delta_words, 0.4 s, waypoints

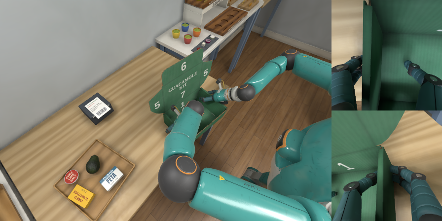R 200 702 555, -59 68 45, 74 23 63, 17, tips 0 -20 145, 12 13 145, -12 16 146. L 48 722 380, -21 96 20, 77 4 64, 76, tips 0 48 145, 12 -45 147, -12 -45 147. Base. Camera 1564, -1 83 56, 100 1 0

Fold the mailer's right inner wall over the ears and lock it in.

R right 1 down 1 away 3 tipaway 6 tipright 7 open 2t500499500i500501500m500501500 L down 6 near 2 tipnear 1 tipleft 1 close 4t500496501i500500500m500499500
